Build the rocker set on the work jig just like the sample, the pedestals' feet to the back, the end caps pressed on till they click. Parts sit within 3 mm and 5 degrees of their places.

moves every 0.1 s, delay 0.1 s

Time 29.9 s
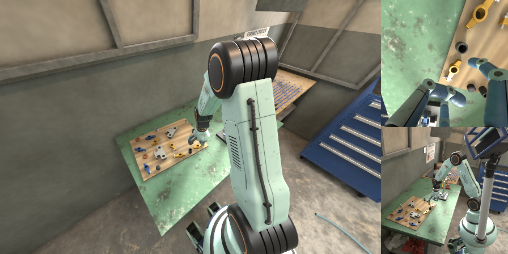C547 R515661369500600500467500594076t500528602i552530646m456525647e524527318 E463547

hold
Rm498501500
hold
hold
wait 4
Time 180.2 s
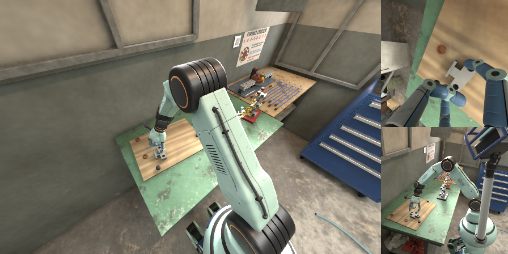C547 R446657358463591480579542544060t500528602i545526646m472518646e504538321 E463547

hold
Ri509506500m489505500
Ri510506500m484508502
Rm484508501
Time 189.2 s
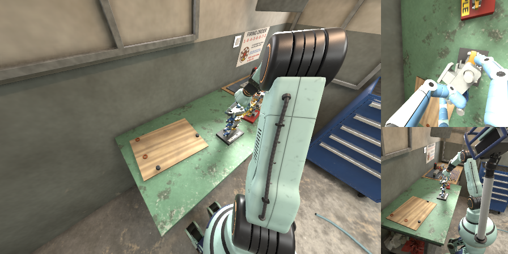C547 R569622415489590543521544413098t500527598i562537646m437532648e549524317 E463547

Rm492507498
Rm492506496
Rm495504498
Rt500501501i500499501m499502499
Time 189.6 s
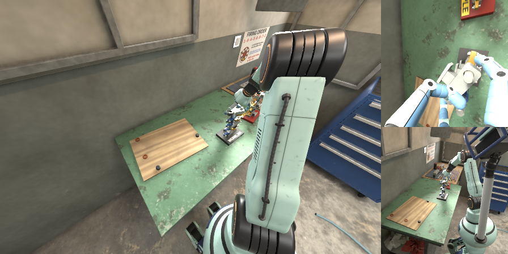C547 R569622415489590543521544413102t500526598i561536646m430538647e549524317 E463547

Rm501501500
Rt500501502m502501501
hold
R500498500
R500489500t500499498
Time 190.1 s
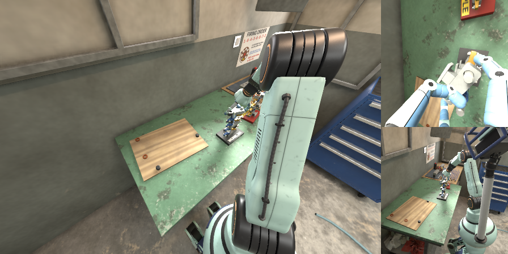C547 R569622415489590543521544413103t500528600i561536647m430540647e549524317 E463547

R500480500t500499497
R500477500
R500480500
R500489500
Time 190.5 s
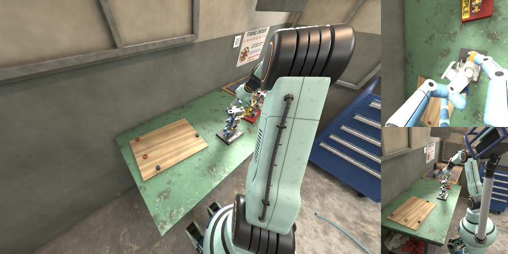C547 R569615415489590543521545413102t500527597i561535647m431540647e548522314 E463547

R500497500
Rt500500501
hold
Rt500500502
Rt500493517i502501500
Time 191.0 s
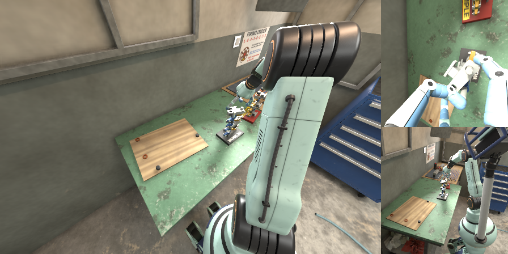C547 R569612415489590543521544413102t500527598i561535647m431540647e548522313 E463547

Rt500468542i505503500m499501500
Rt500421551i508504500
Rt500404533i508504500m499501500
Rt500423510
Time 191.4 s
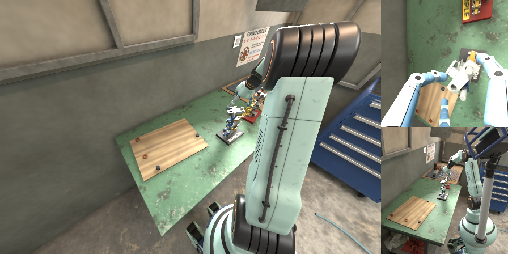C547 R569612415489590543521544413104t500479648i568539647m430541647e548522313 E463547

Rt500458495
hold
hold
R489495496498495499500t500504499i495497500m505497500
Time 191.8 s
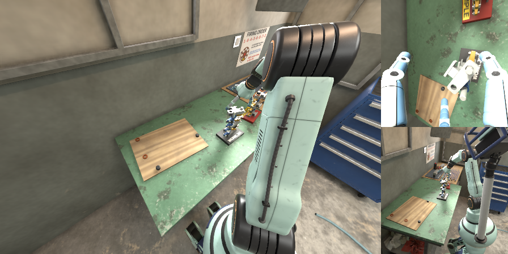C547 R569612415489590543521544413142t500419647i571541647m429541647e548522313 E463547

R477489491495489498500t500512499i489494500m510494500
R464484485493484497500
R454482482492480497500t500509499i491495499m509495499
R448487479492479496500t500506499i491495499m509495499
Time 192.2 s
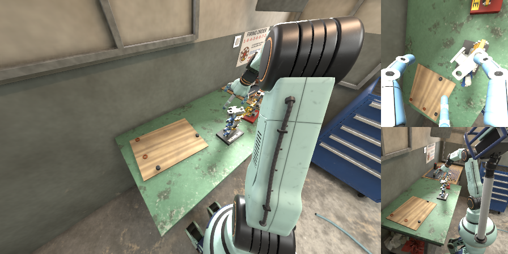C547 R557607410485593534538537415125t500430647i561535647m439535647e544520311 E463547

R446494478492481496500t500505500i491495500m509495500
R446502478493483496500t500505500i490494500m510494500
R447509478494485496500t500507500i489494500m511494500
R448517479496488497500t500508500i490494500m510494500
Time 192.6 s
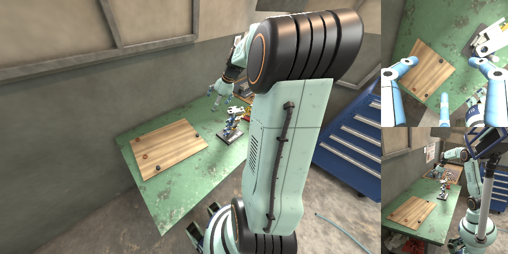C547 R531606399485597518565523428100t500438646i548528647m452528647e536518305 E463547

R449523479497490498500t500508500i490494500m510494500
R452526480497492498500t500508500i490494495m510494495
R452528480497493498500t500508500i490494492m510494492
R452529480498493498500t500509500i488493487m511494488
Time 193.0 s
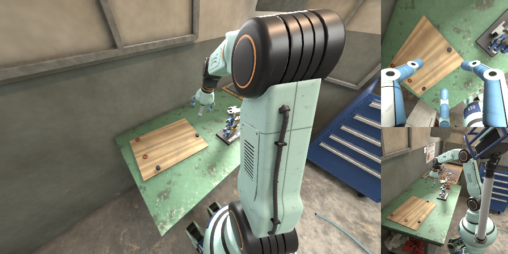C547 R511616391487598513574518435077t500447646i537521644m463521644e531518304 E463547

R452529480498493498500t500511497i489494490m511494490
R453529480498493498500t500512493i496498494m505497494
R453529480498493498500t500512490i497498498m503498497
R452529480498493498500t500512489i498499499m502499499
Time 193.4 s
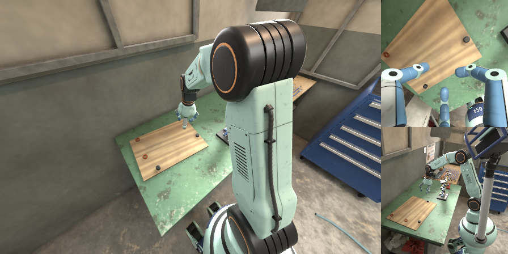C547 R490629382490599508581513443052t500460642i527515633m473515633e524520307 E463547

R452528481498493498500t500509496m503498499
R452528481498493498500t500501502i494497497m506497497
R452529480499493498500t500497503i499499500m501499500
R452530480499493498500t500500496
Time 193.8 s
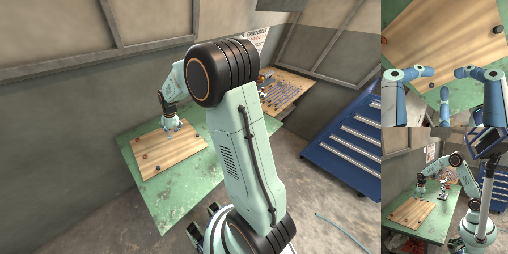C547 R469642373493600504587508451040t500469637i523513632m477513631e513526311 E463547

R453528481499493498500t500503495
R452529480499493498500t500504496
R453529480499493498500t500500499i498499499m502499499
R454528481499494498500t500502500i500501500m500501500
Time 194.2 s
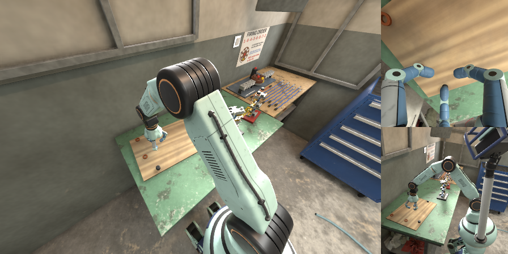C547 R448655364497600502592504461040t500471633i524513633m476513633e499536315 E463547

R457526482499494499500
R466520486499495499500t500502500
R477514491499497499500m499500500
R489507495500498500500
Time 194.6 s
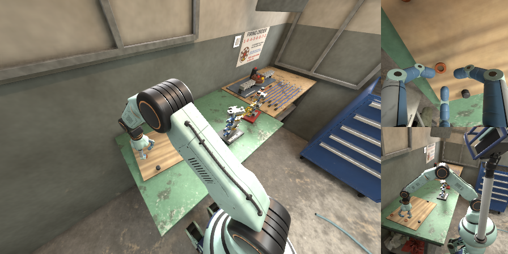C547 R431665357500600500595500469040t500472633i524514632m476514632e486547315 E463547

hold
hold
hold
R501511501
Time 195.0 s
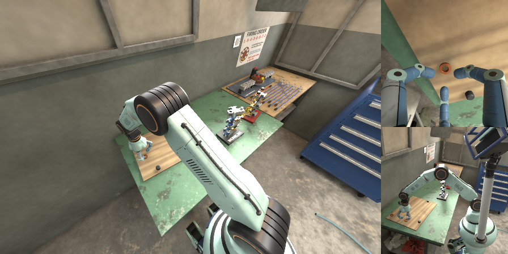C547 R429666356500600501595500470040t500472633i524514632m476514632e484549315 E463547

R501521501500501501500
R501524501
R501521500
R500512500500500500500
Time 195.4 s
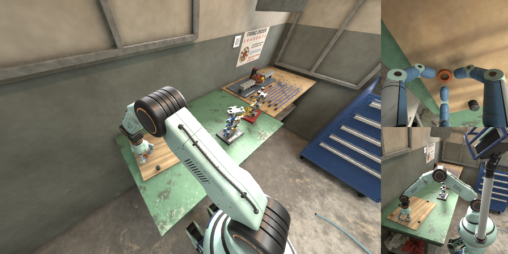C547 R430675356499600500595501469040t500472633i524514632m476514632e482554318 E463547

hold
hold
Rt500505500i497497500m504498500
hold
hold
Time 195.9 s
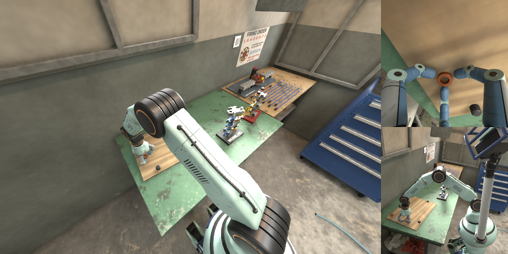C547 R429676356499600500595501469038t500473632i523514632m476514632e482555318 E463547

Rt500503501i496498501m504498501
hold
Rt500502501i496498501m504498501
Rt500503500i496498500m504497500
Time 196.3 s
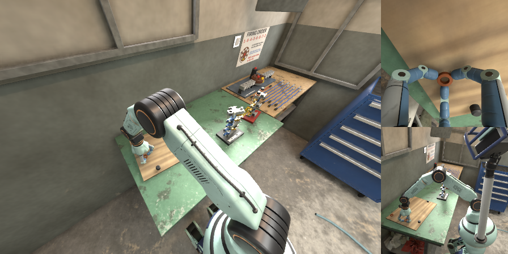C547 R429676357499600501595501469028t500478633i519511632m481511632e482555318 E463547

R501500500t500504500i500501500m500500499
R501496500t500500499i498499499m502499499
R500488500t500502498i495497497m505498497
R500480500m506496497
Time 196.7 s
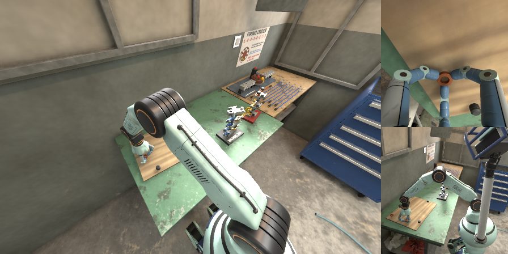C547 R430675356500600500595501469026t500480633i519511633m481511633e482554318 E463547

R510473503t500503498i494497497
R526469509
R540469514
R548471516i495498498
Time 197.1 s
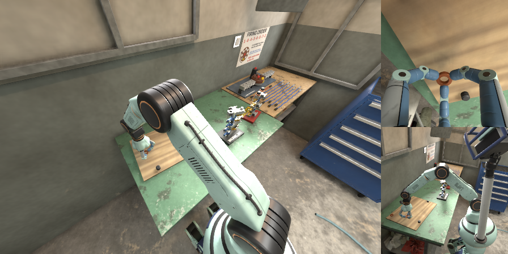C546 R435664358499600501595501469024t500480632i517510632m482510632e488546316 E463547

R552473518
R551474518
R552474518
R552474518
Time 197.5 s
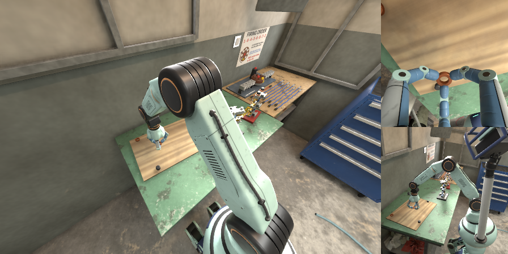C547 R457652366499600501595501469024t500480632i517510633m482510632e502534315 E463547

R552474518
R552475518499500499500
R552476518
R552477518
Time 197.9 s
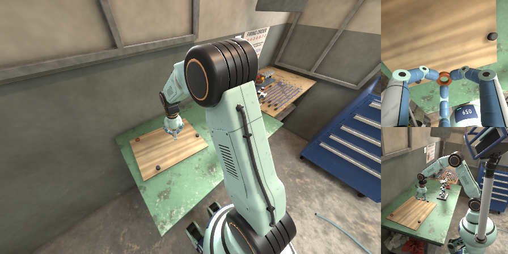C547 R480641374499600500595501469024t500480632i517510633m482510632e515526312 E463547

R553478518
R553480519
R554481520
R554483519
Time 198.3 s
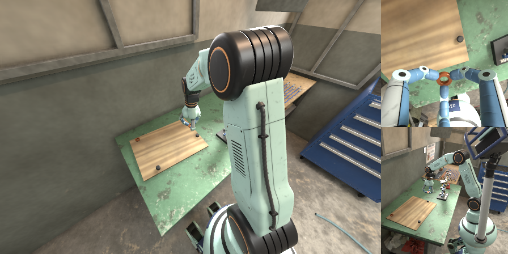C547 R504631382499600500595501469024t500480632i517510633m482510632e524522311 E463547

R554484519
R554485519
R555485520
R555485520500500500500
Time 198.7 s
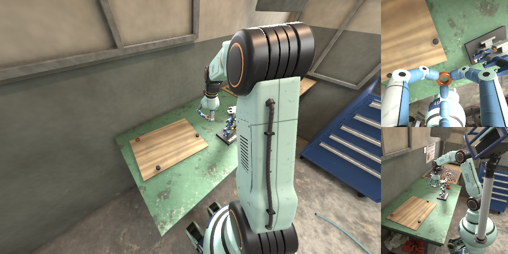C547 R528623390499600500595501469024t500480632i517510633m482510632e532522313 E463547

R555485520
R552486518t500502499i495498497m506498497
R545487516
R533491512
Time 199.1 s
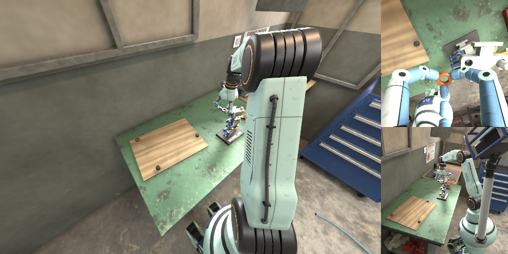C547 R552617399499600500595501469024t500480632i517510633m482510632e540525318 E463547

R520495507
hold
R501499500
hold
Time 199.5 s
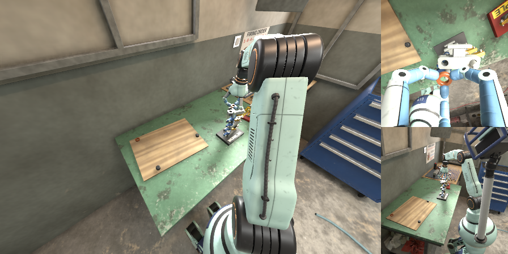C547 R562614402499600500595501469024t500480632i517510632m482510632e544527321 E463547

hold
R488504495
R476507490501500499500
R469508487
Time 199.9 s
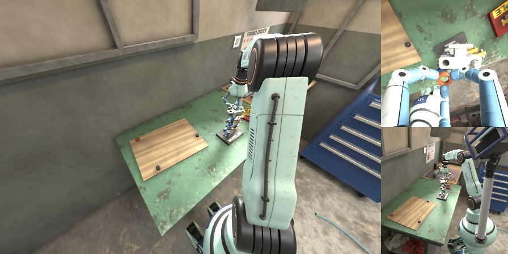C547 R560615401499600499595500469024t500480632i517510632m482510632e543526320 E463547

R469510487
R479513491
R492513496
R498508499
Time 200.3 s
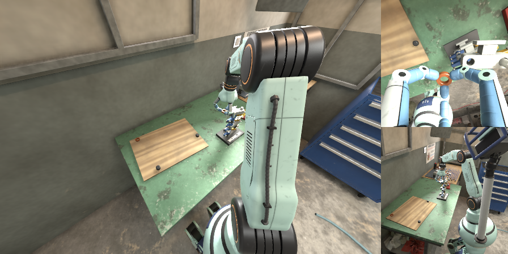C546 R548619396501600501595500469024t500479632i517510632m482510632e539524316 E463547

hold
hold
R500500500
R500501501
